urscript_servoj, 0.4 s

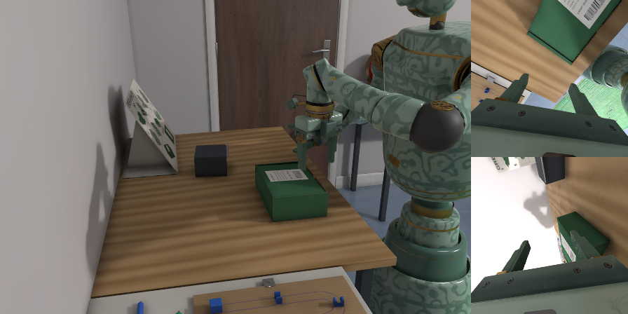R joints -11 39 -23 141 -9 -39 148, 419 -166 135, 92 35 -20, -21 -2 -98, 80. L joints 91 40 -77 110 130 -123 43, 459 163 192, 0 -1 -100, -93 -36 0, 80. Torso joints 304. Base. Camera 789 1070 595, -13 -92 -38, -99 15 -3
servoj([-0.1966, 0.6793, -0.4016, 2.4576, -0.1640, -0.6865, 2.5773]) # right
rq_move(69) # right
servoj([1.5812, 0.6946, -1.3407, 1.9178, 2.2644, -2.1495, 0.7464]) # left
rq_move(69) # left
set_torso([0.304])
set_base([0.000, 0.000, 0.0000])

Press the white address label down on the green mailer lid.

halt
